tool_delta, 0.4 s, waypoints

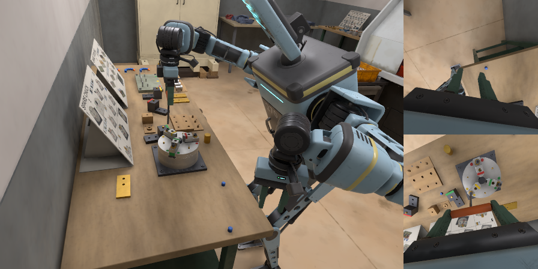R -90 407 907, -1 100 0, 19 1 -98, 89. L 208 479 463, 0 100 0, -97 0 23, 36. Base. Camera 661, 4 53 85, 100 -8 0

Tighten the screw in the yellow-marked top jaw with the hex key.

R499498497500500400490 L500500500
